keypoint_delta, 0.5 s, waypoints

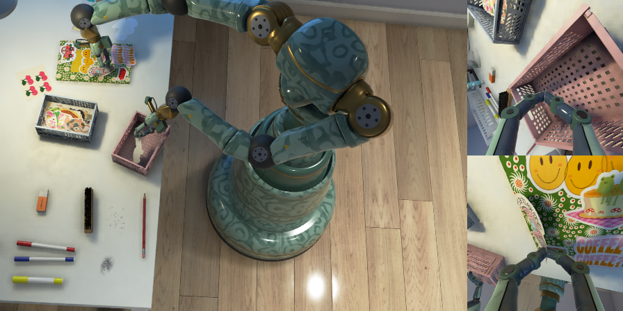R -179 1630 958, 32 90 -31, 15 28 95, 0, tips 0 -2 96, 0 3 96. L -79 1612 741, -58 78 -25, 71 63 31, 0, tips 0 3 96, 0 -3 96. Camera 1669, 10 91 39, 99 -11 0

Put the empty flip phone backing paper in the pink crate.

R496512474508514559508503561t500516489i500477483 L499511499t500488493i500516491
